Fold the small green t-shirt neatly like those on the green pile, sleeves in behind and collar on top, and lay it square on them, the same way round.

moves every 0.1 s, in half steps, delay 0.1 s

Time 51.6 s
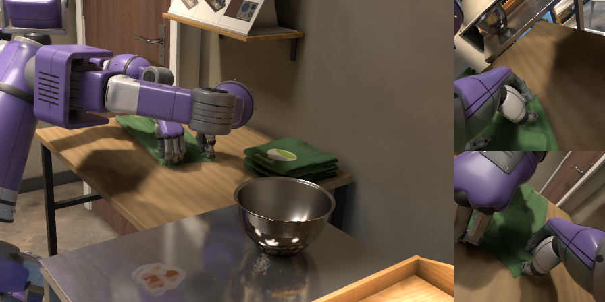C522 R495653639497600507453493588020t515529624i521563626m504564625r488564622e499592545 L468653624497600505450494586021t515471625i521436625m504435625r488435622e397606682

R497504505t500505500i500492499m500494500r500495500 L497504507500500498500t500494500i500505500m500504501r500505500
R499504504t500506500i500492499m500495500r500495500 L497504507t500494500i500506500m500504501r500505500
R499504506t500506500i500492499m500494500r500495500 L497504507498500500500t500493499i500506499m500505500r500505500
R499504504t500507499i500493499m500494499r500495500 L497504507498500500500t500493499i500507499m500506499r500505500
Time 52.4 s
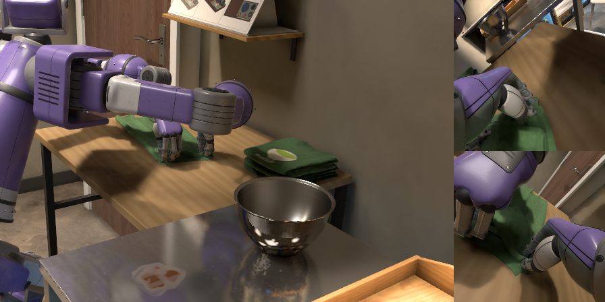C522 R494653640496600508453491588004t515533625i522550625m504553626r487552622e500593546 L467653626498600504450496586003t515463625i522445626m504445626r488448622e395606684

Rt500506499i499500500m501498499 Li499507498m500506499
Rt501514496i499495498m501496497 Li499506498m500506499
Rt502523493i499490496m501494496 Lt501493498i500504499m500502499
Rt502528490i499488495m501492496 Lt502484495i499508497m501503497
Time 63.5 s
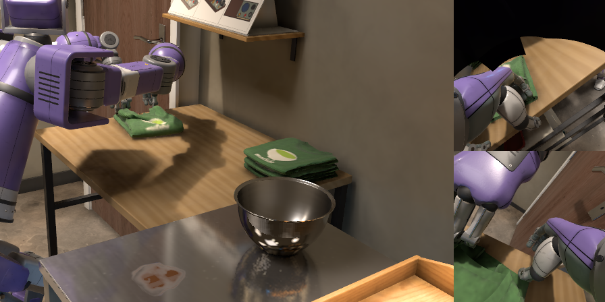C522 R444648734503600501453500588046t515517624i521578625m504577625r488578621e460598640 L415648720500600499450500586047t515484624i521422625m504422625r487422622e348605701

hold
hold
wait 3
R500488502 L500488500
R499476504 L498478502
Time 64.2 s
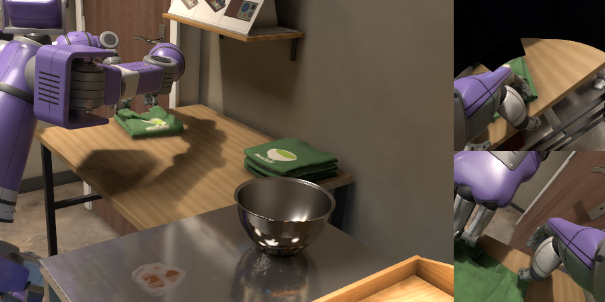C522 R444648734503600502453500588046t515517624i521578625m504577625r488578621e460598640 L415648720500600500450500586047t515484624i521422625m504422625r487422622e348605701

R498472502 L498474502
R498476500 L498476500500498500500
R502476498502500500500 L498474498500488500500
R503476493502500498500e521482491 L499472496500478500500e471486500
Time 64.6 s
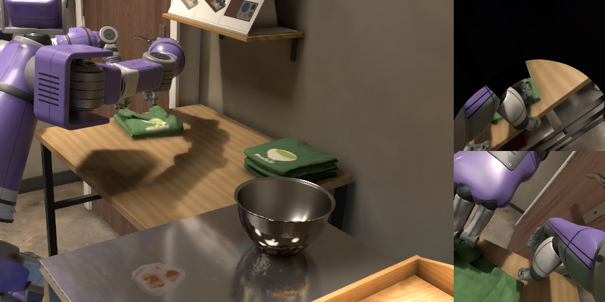C522 R444643735503600502453500588046t515517624i521578625m504577625r488578621e459596640 L415643721500600500449500586047t515484624i521422625m504422625r487422622e348603702

R507480486501500496500 L498474492500472500500
R511480483503500495500 L498474490500470500500
R514482480503500497500 L500474490500470500500
R514482479503500497500 L499476488500470500500
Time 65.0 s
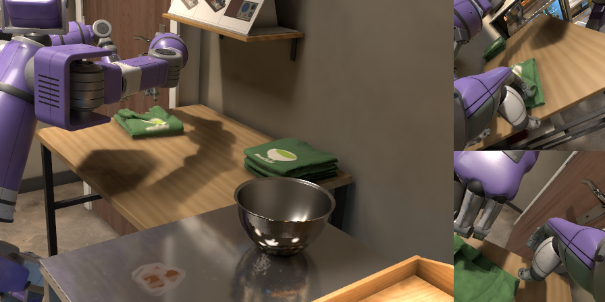C522 R445639733506600504453499588046t515517624i521578625m504577625r488578621e465593637 L415638719500600500434500575047t515484624i521422625m504422625r487422622e341601702

R514486479 L499480488500472500500
R514488479501500496500 L499482488500470500500
R512490479 L502486489500468500500
R510494481 L502488489500468498500
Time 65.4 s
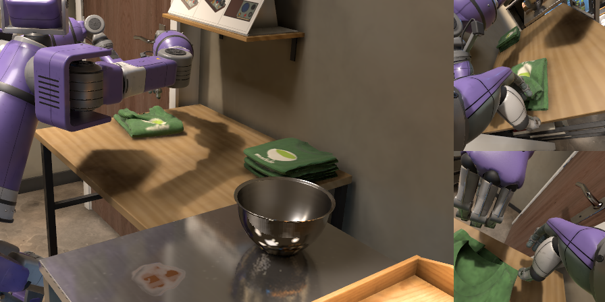C522 R448636729508600506453498588046t515517624i521578625m504577625r488578621e472591633 L415634717500600500421499561047t515484624i521422625m504422625r487422622e334600701

R509496484502500500500 L502490491500466498500
R509494484 L502488489498464500500e470488494
R511494483 L504490489498466500500e474486495
R511496483500500498500 L504490489500466500500
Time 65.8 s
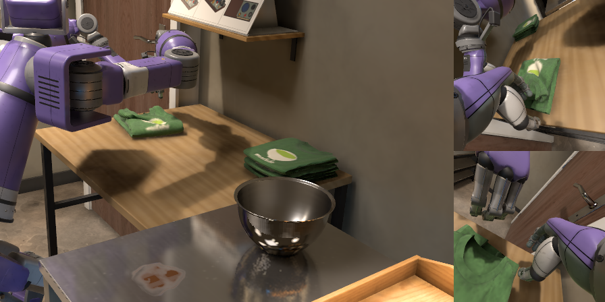C522 R450634724509599507453498588046t515517624i521578625m504577625r488578621e477590629 L415631715500600500407500536047t515484624i521422625m504422625r487422622e327598700

R511496483 L504492489500464500500
R511496483 L504492489500466500500
R508498482502500500500 L504494489500466500500
R508498482e518492482 L506494489500464498500
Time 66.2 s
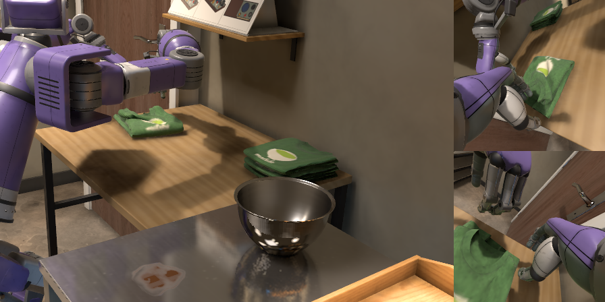C522 R453633721510599507453498588046t515517624i521578625m504577625r488578621e480590626 L416629712499600500401499511047t515484624i521422625m504422625r487422622e323596699

R509498484500500498500 L506496489500464498500
R509498486500500498500 L506496489500468500500
R504500491 L503498493500480500500
hold
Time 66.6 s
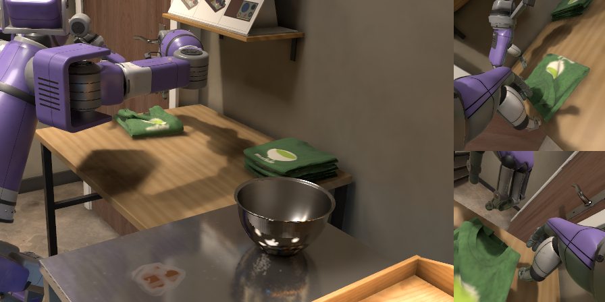C522 R455633717511599508453498588046t515517624i521578625m504577625r488578621e484589622 L417628710500600500401500485047t515484624i521422625m504422625r487422622e321595699

hold
R500500500
R500500498t500503500i500498500m500498500r500498500 L498500498
R492500492i500499500m500499500r500497500 L487498497500504502500
R484502485498500502500t500510499i500495500m500498500 L472498496500506502500
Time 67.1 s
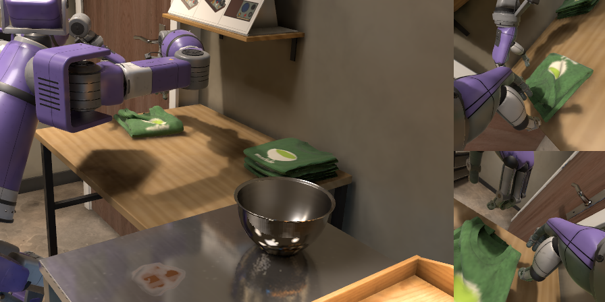C522 R455633717511599508453498588046t515517624i521577625m504577625r488577621e484589622 L417628710500600500402500482047t515484624i521422625m504422625r487422622e321595699

R477502479t499500500i501500500m500501500 L460496497500508500500
R474502477498500502500t500507499i500496500m500497500 L454494496500510500500
R474502477498500502500t500496500i500500501m500499500 L452492494500512500500
R472504475497500503500i500499500 L447492493500512500500
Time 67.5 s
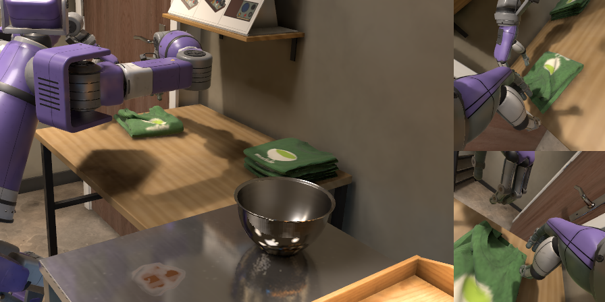C522 R450633713510599507453498588039t515522624i521575625m504576625r488575621e486589620 L410627709500600500401500488047t515484624i521422625m504422625r487422622e314595696

R468506474495500505500t500496501 L445494494498512500500
R463506471495500505500 L445494494498512500500
R458506468495500505500e505494493 L449494493500512500500
R454508467495500505500 L452494494500512500500
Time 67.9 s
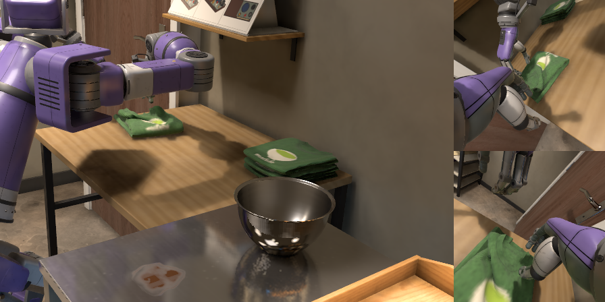C522 R443634707507600505453499588040t515519624i521574625m504575625r488575621e487589618 L398625707500600500400500497047t515484624i521422625m504422625r487422622e304593691

R454508467495500505500 L458494497500510500500
R458512468493498506500 L467496497498508500500
R466512475495498505500 L481498498
R473514481495500505500
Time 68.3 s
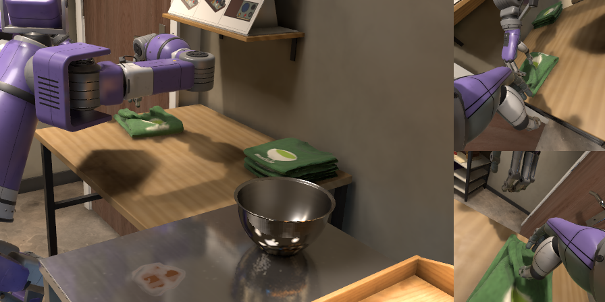C522 R434636700503600501453501588040t515520625i521574625m504575625r488575621e488589618 L389624706500600500400500504047t515484624i521422625m504422625r487422622e297591686

R483520487 L500500500500500502500
R488526492496500501500
R493530495
R495530497e498508502
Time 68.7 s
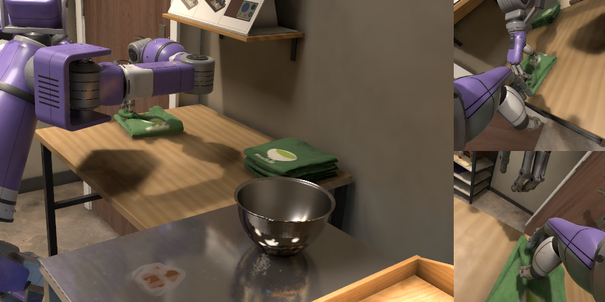C522 R430640697501600498453502588040t515520625i521574625m504575625r488575621e487591618 L388624706500600500400500505047t515484624i521422625m504422625r487422622e297591685

R498526498498500500500
R498524500
R498522500500500500500
R498522502
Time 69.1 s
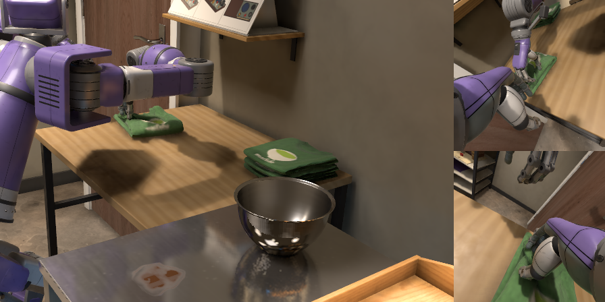C522 R429646696501600497453504588040t515520625i521574625m504575625r488575621e487594619 L388624706500600500400500505047t515484624i521422625m504422625r487422622e297592686

R500520502
R498518502
R500512502
hold
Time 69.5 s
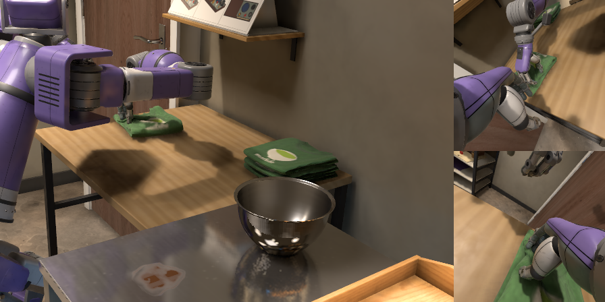C522 R429650697501600497453503588040t515519625i521574625m504575625r488575621e486596619 L388624706500600500400500505047t515484624i521422625m504422625r487422622e297592686

R500502500m500500501
hold
hold
R500502500507500503500i500501501
R502504498511500506500
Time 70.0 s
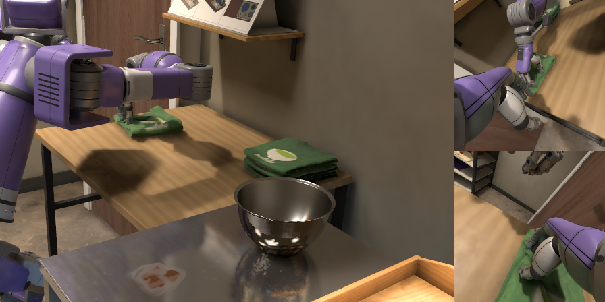C522 R428651697501600498453503588040t515519625i521574625m504574625r488575621e486596619 L388624706500600500400500505047t515484624i521422625m504422625r487422622e297592686

R502504498t500500499i500501500
hold
hold
Rm499501500
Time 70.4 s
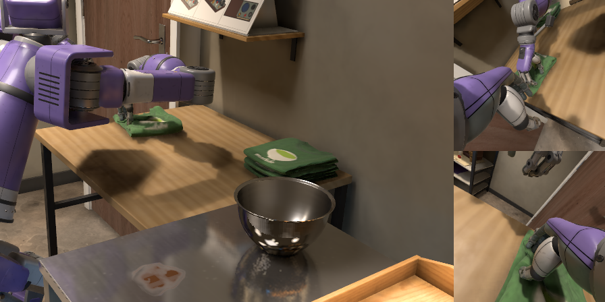C522 R428651697499600502453498588040t515519624i521575625m504574625r488575621e488598617 L388624706500600500400500505047t515484624i521422625m504422625r487422622e297592686

Rt500497500i500503500m499505500r500503500
R498502502t500490500i500509500m499512500r500509500
R497502505t501482500i500516500m500519500r500514500
R497502507t501476499i500522499m500525498r500517500
R497500507t501475498i500523498m501525498r500515500
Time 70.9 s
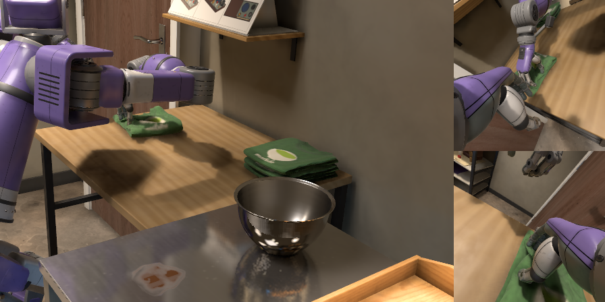C522 R428651697499600502453498588057t515511624i521583625m503584625r488583621e487598617 L388624706500600500400500505047t515484624i521422625m504422625r487422622e297592686

R495500505t501480497i500511499m501519497
R495500505t500487498i500500501m501503500
R497500507t500501501m500497502r500499500
R497500507t499518504i500492502m500492503
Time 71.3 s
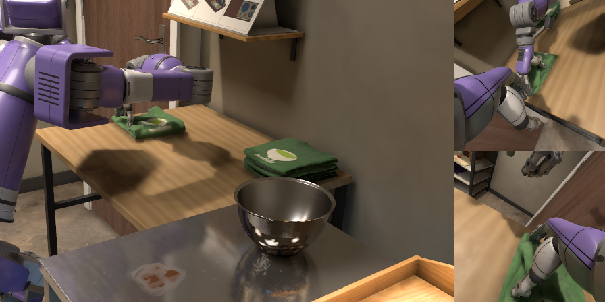C522 R427651698499600502453498588096t516486622i521602625m504608623r488597622e486598618 L388624706500600500400500505047t515484624i521422625m504422625r487422622e297592686

R497500505t500528504i500490502m500492502r500498500
R497500505t500531502i499487502m500491501
R495500507t501522500
R495500507t500512499i500495500m500496500r500498500
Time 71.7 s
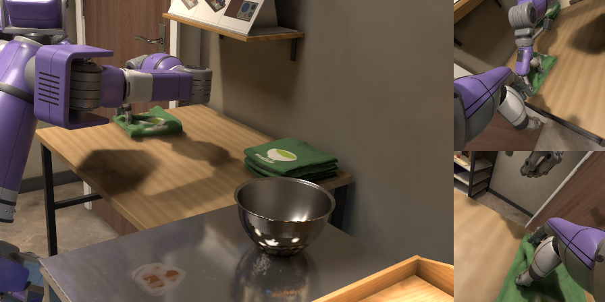C522 R427651700499600502453498588071t515508626i521590627m504598626r488596622e486598619 L388624706500600500400500505047t515484624i521422625m504422625r487422622e297592686

R495500507t500510497i500490497m500489499r500493500
R497502507t500503498i500494498m500491499r500488500
R497502505t500499499i500497498r500488500
R497500505t500499500i500497500m500494500r500487500
